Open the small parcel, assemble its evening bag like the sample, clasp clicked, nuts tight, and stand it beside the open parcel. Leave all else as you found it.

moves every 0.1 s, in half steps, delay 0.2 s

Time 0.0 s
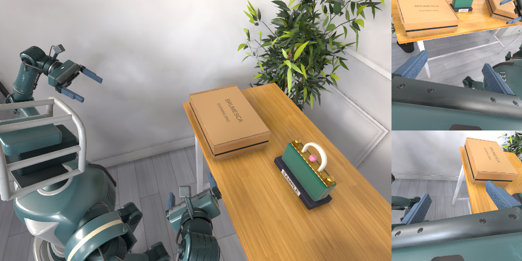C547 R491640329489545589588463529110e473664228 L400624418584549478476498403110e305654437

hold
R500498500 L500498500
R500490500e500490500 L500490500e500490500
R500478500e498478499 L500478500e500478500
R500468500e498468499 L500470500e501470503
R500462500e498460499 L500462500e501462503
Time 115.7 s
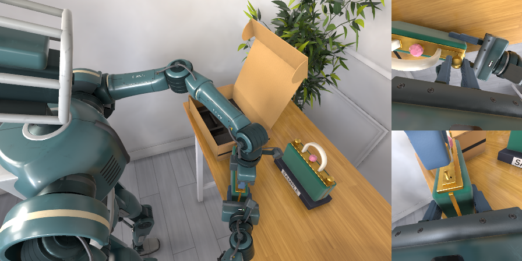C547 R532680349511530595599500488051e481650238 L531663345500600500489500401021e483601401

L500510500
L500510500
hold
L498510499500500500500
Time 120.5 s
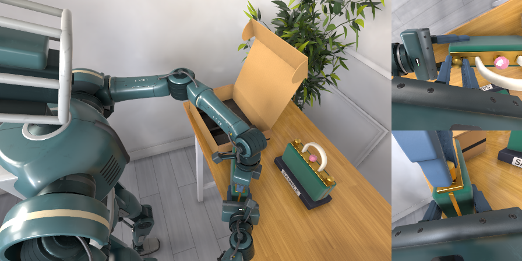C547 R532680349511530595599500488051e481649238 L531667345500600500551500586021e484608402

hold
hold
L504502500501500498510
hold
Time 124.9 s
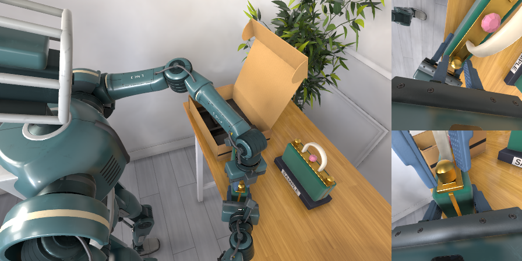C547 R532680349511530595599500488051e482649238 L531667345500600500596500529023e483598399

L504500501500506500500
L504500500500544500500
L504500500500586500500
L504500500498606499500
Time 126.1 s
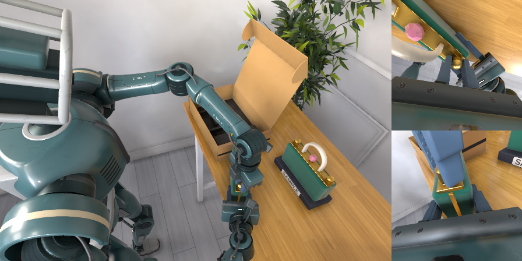C547 R532680349511531595599500488051e482649238 L531667345500600500520500402021e484602400

L502498501500610500500
L504498501500612500500
L504498501501610498500
L504498501501610498500
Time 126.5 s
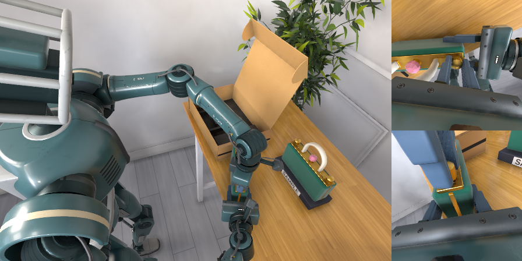C547 R532680349511530595599500488051e482648238 L531667345500600500443500418021e484604401

L504498501501610498500
L504498501501610498500
L504498501501610498500
L504498501501610498500
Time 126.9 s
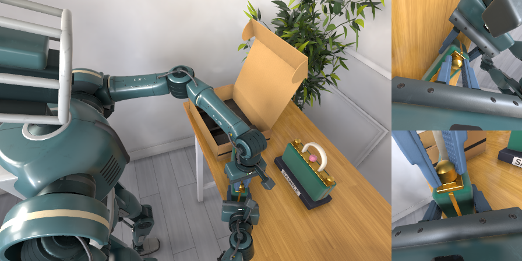C547 R532680349511531595599500488051e482648238 L531667345500600500401500486021e484606401

L504498501500610500500
L506498502500610500500
L506498502501608498500
L506498502499610497500
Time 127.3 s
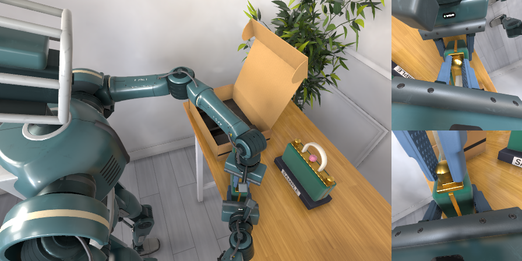C547 R532680349511531595599500488051e482648238 L531667345499600500422499563021e484607401

L506498502499610497500
L506498500501610498500
L504498500501608498500
L504498500499610497500
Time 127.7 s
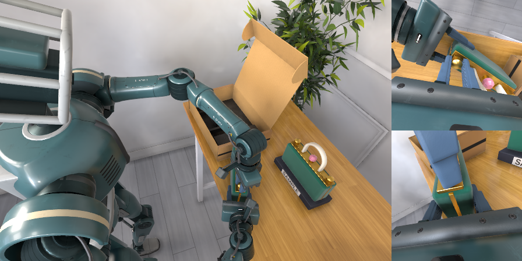C547 R532680349511531595599500488051e482649238 L531667345499600500492500600021e484608401

L504498500499602497500
L504498500501564498500
L504498500501524498500
hold
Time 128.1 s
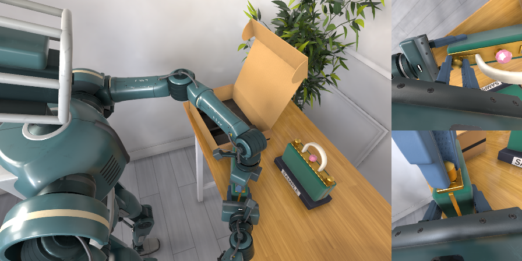C547 R532680349511530595599500488051e482648238 L531667345499600500563500578021e484608402

hold
L504498500499498497510
hold
L503498499500500500500
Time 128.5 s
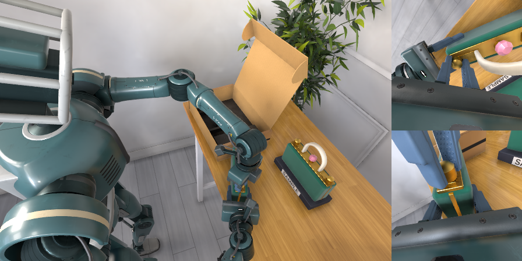C547 R532680349511530595599500488051e482649238 L531667345500600500567500575021e484608402

hold
L500500500500492500500
L500500500500454500500
L500502500500414500500
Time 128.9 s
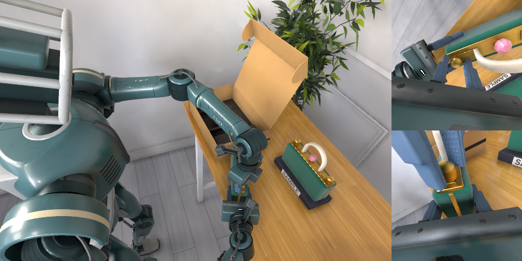C547 R532680349511531595599500488051e482649238 L532667345500600500566500575031e484608402

L500502500500394500500e501492496
L500500500499390502500
L500500500499390502500
L500500500500390500500
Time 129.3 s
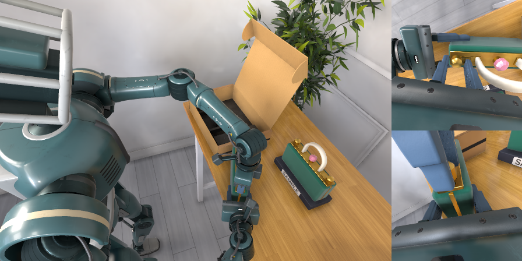C547 R532680349511530595599500488051e482648238 L532667345500600500510500600031e484607401

L500500500500390500500
L500500500500390500500
L502500501500388500500
L501500498498390499500
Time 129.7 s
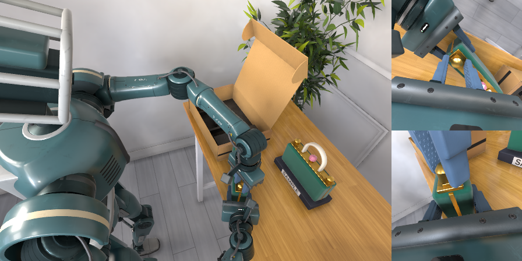C547 R532680349511530595599500488051e482649238 L531667345500600500434500575031e484606401

L500500500498392499500
L502500501499390502500e498490499
L502502501499390502500
L500502500500390500500
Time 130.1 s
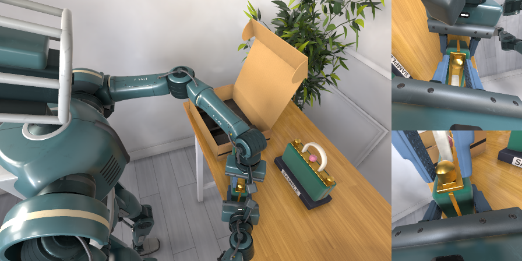C547 R532680349511530595599500488051e481648238 L532667345501600500400501503031e484605401

L500500500500390500500
L500500500500390500500
L500500500500392500500
L500500500499390502500
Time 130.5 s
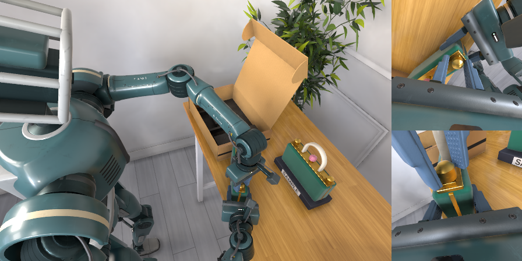C547 R532680349511530595599500488051e482648238 L532667345500600500430500429031e484604401

L500500500497390501500
L500502500500390500500
L500500500500388500500
L501500498500390500500
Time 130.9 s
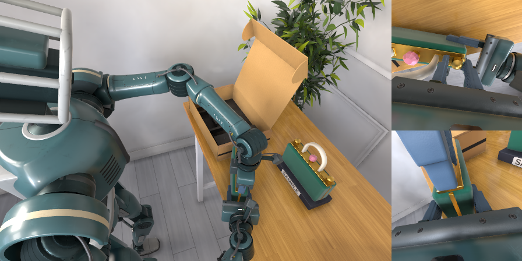C547 R532680349511530595599500488051e482648238 L532667345500600500504500400031e484603401

L500500500500390500500e497482497
L500502500499390502500
L500500500499390502500
L500500500500390500500
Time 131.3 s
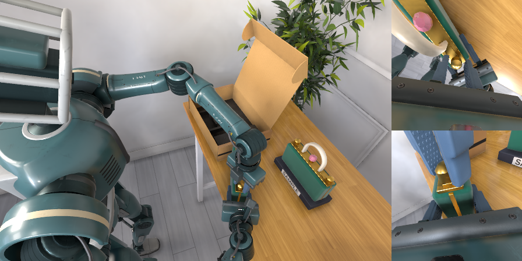C547 R532680349511530595599500488051e482648238 L532667345501600500576500435031e483600400

L500500500500390500500
L500500500500398500500
L503500499500434500500
hold
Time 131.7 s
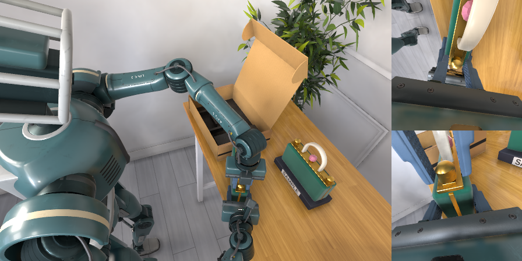C547 R532680349511530595599500488051e482648238 L532667345500600500599500510031e483598399

hold
hold
L499500502500500500469
hold
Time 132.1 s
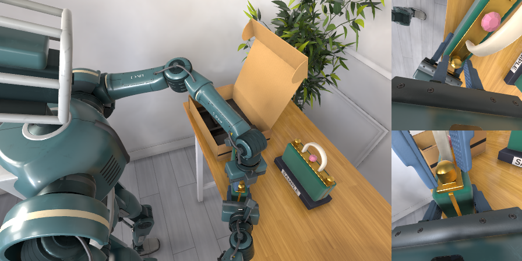C547 R532680349511531595599500488051e482648238 L532667345501600500596499529031e483597399

hold
L504500501500500500500
hold
hold
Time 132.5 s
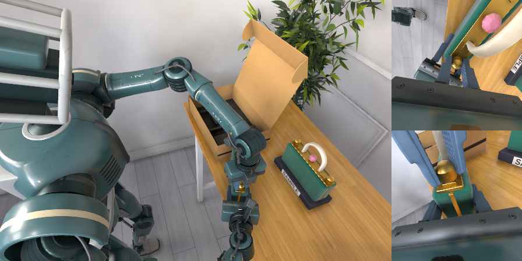C547 R532680349511531595599500488051e482648238 L531667345500600500596500529021e483597399

L504500500500524500500
L504500500500568500500
L504500500501600498500
L504500500501610498500
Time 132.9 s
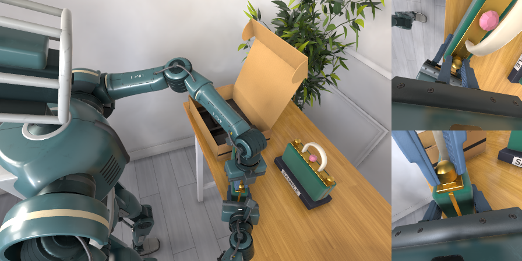C547 R532680349511530595599500488051e482648238 L531667345500600500600500507021e483598399

L503500499501610498500
L503500499498610499500
L503500499500612500500
L503500499501610498500
